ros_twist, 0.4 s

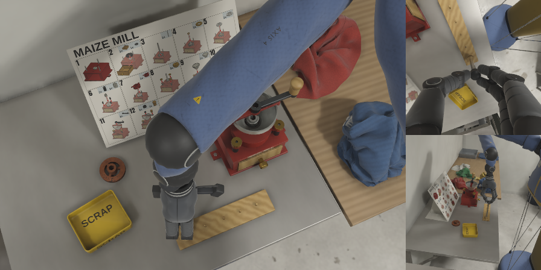R 495 -12 185, -8 6 -100, -85 52 9, 12, tips 0 -16 176, 15 18 177, -15 18 178. Base. Camera 249 66 1213, 35 -19 -92, -50 -86 -1

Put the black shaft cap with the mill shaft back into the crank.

twist: {linear: {x: 0.010, y: -0.022, z: 0.099}, angular: {x: -0.02, y: 0.01, z: -0.11}}
gripper: {position: 0.000}
thumb: {thumb_x: 0.000, thumb_y: 0.002, thumb_z: -0.001}
index: {index_x: 0.000, index_y: 0.000, index_z: 0.000}
middle: {middle_x: 0.000, middle_y: -0.003, middle_z: -0.002}
cmd_vel: {linear: {x: 0.000, y: 0.000}, angular: {z: 0.000}}
